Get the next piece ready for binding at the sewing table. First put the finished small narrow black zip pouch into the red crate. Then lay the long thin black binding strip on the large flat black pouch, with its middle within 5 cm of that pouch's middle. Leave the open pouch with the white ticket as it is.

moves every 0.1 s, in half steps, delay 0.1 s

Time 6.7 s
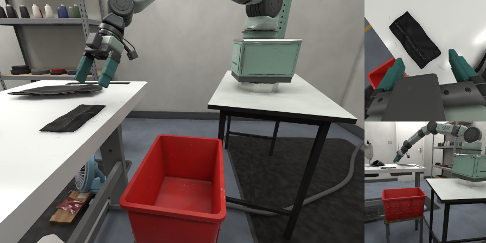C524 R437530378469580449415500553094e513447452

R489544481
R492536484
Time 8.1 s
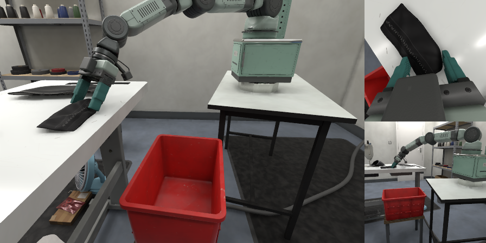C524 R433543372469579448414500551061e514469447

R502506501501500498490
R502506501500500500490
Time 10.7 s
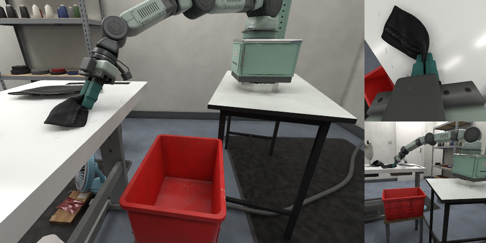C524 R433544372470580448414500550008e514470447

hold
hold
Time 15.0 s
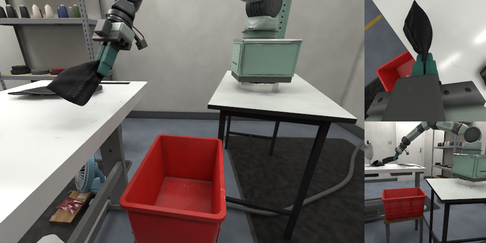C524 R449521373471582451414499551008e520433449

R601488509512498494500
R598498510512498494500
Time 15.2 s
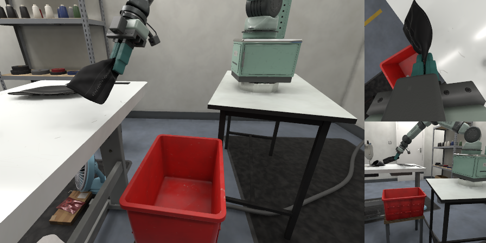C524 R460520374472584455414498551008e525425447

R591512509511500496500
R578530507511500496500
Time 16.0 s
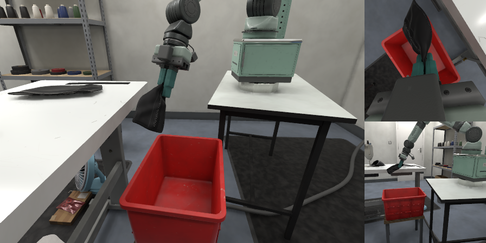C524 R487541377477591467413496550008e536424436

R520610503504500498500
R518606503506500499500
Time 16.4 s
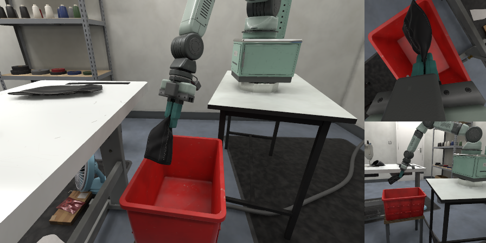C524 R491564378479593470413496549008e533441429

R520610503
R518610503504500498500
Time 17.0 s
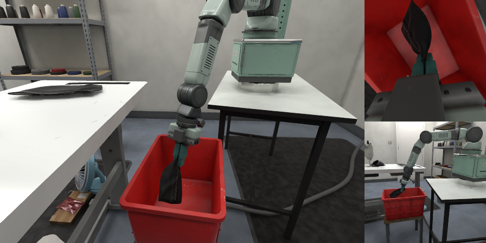C524 R497600378481595476413495549008e535473424

R506602502
R502588501500500500500
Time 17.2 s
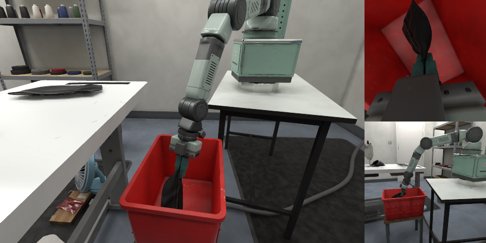C524 R498611378481595477413495548008e537485424

R500574500
R498560499
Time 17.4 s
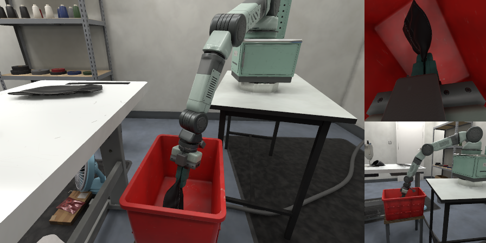C524 R498621379481595477413495549008e539497427

R500544500
R500528500
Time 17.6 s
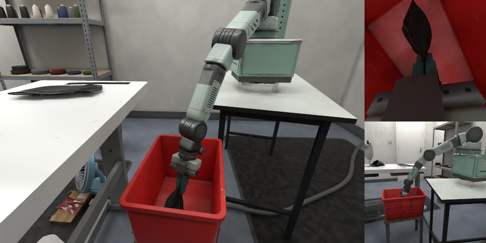C524 R498628379481596477413495549008e542507430

R500516500
hold
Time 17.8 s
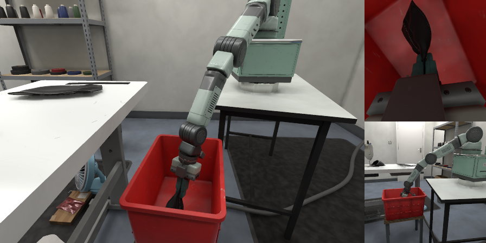C524 R498631379481595477413495549008e544513433

hold
R500500500
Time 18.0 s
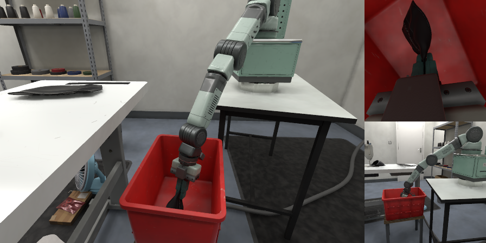C524 R498632379481595477413495548008e545515434

hold
R500500500500500500540
R500500500500500500540
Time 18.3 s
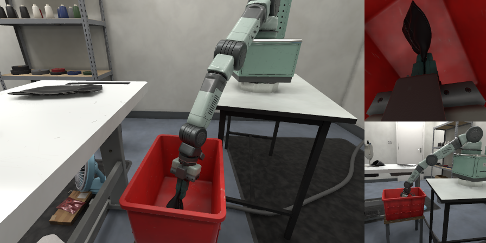C524 R498632379481595476413495548008e545515434

R500500500500500500540
R500500500500500500540
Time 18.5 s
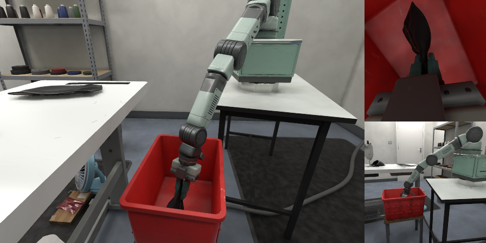C524 R498632379481595476413495548022e545515434

R500500500500500500540
R500500500500500500531
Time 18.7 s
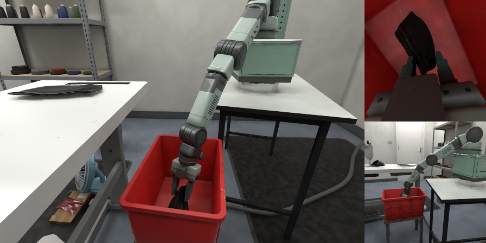C524 R498632379481595476413495548048e545515434

hold
hold
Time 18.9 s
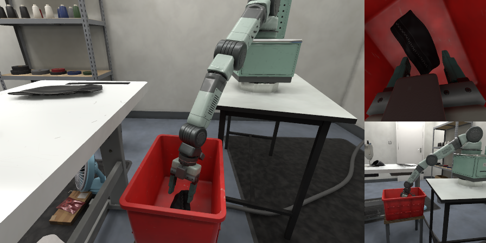C524 R498632379481595476413495549074e545515434

hold
hold
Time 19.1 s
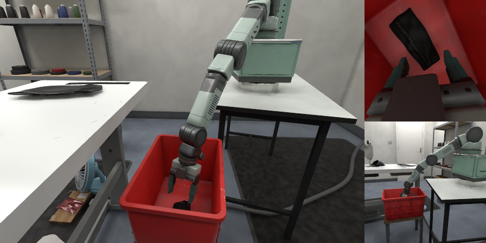C524 R498632379481595476413495549074e545515434

hold
R500492500
R500482500
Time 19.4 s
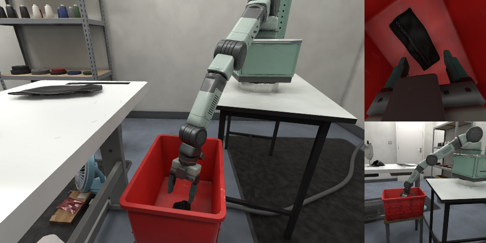C524 R498632379481595477413495548074e545515434

R498466499
R498452499
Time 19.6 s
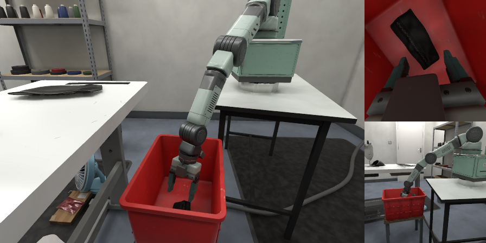C524 R498628379481595476413495549074e542508430

R498432499
R502418501
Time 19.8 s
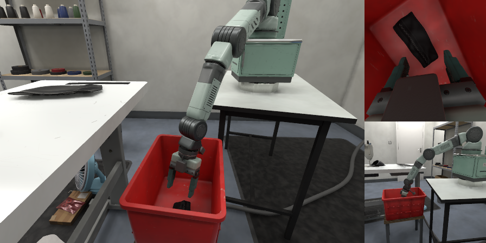C524 R498624379481595476413495548074e541503429

R500402500
R500396500
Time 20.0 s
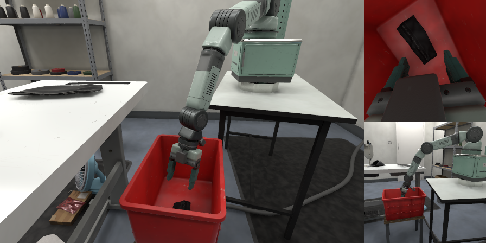C524 R498611379481595476413495548074e537485424

R498390499
R499392502
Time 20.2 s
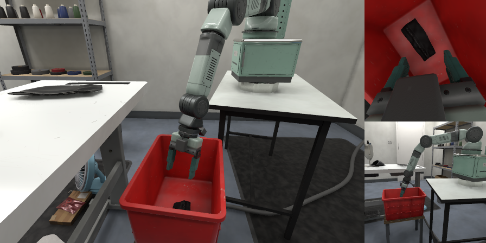C524 R498599378481595476413495548074e536472423

R499394502
R499394502
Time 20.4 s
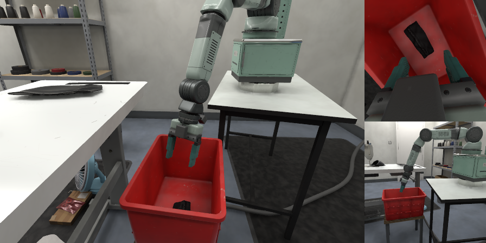C524 R498588379481595476413495548074e535461423

R494394505500504500500
R487402510499508502500
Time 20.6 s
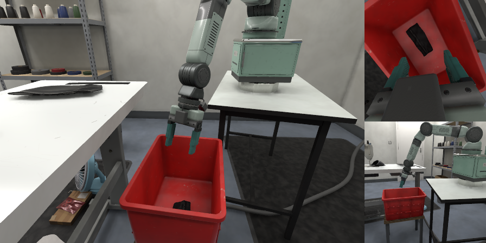C524 R498579379481595476413495549074e536455424

R477402517498512503500
R469410527498516506500
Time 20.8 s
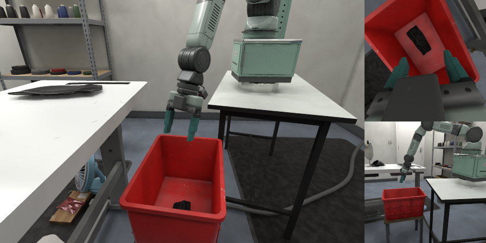C524 R496566381479595476415494553074e537440426

R459414537495522506500
R454420543494526508497
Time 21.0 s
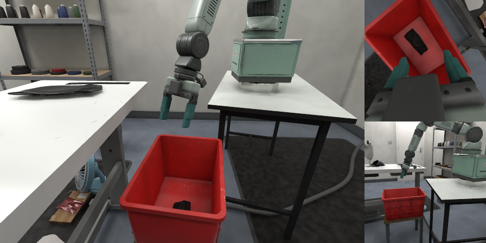C524 R493558384475594476418493558074e538436427

R446422552493528510500
R443424557493530510500
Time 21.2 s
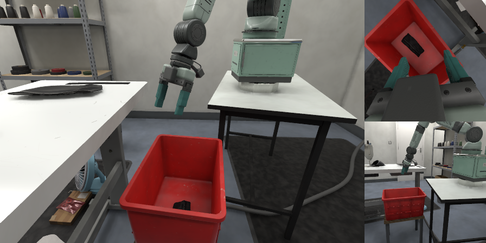C524 R488550389470593477425492566073e539429430

R439430564493530510497
R437440565493530510493
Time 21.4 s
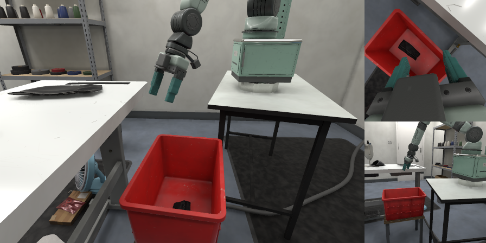C524 R481542395464591478433492574068e540422434

R433452567493528510500
R432462569494528508496
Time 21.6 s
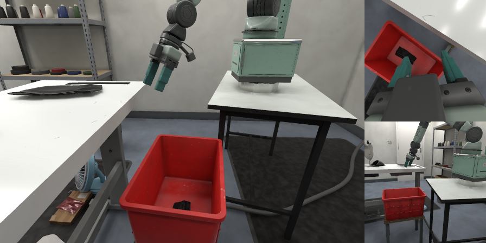C524 R474536402459589479442492581064e540418437

R426472574494526508500
R423480577494526508496
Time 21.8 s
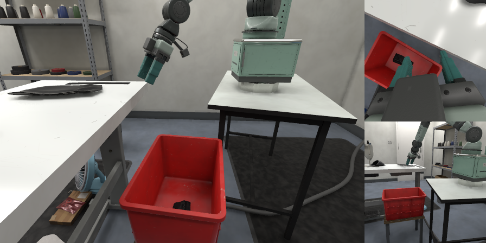C524 R467532410454587482451492587060e538415441

R423486577494526508500
R421488580496526509496
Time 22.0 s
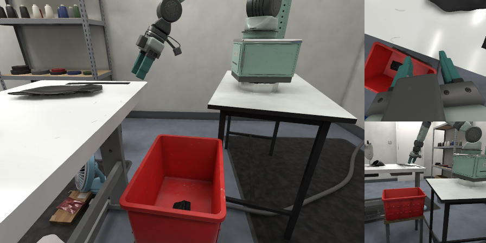C524 R459530418450585484460493591056e535415445

R424488580496524509500
R423488585494524508496
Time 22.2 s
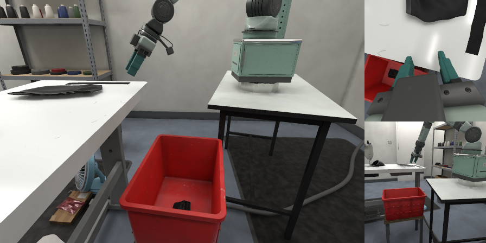C524 R450529427446583488469494595052e531416448

R428490581494524508500
R430488582494524508500
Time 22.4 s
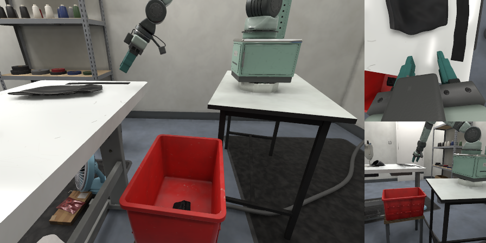C524 R440527438442581492480496598048e526417454

R433488577494522508500
R441490571495520506500
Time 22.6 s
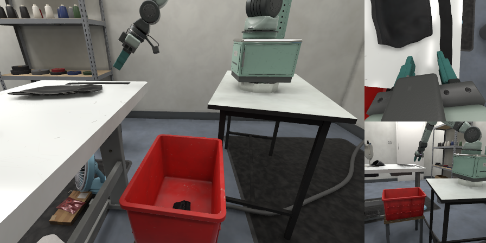C524 R435526445440579494486497599048e524418456

R453494558496518505500
R463494545496514505500
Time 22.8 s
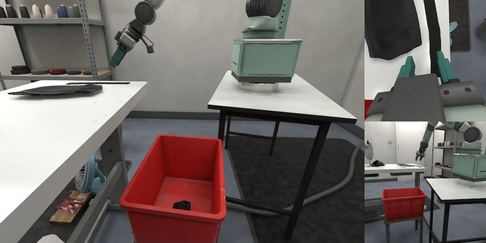C524 R428525453437578498495499600048e520420460

R474496531498508503500
R485498519499506502500
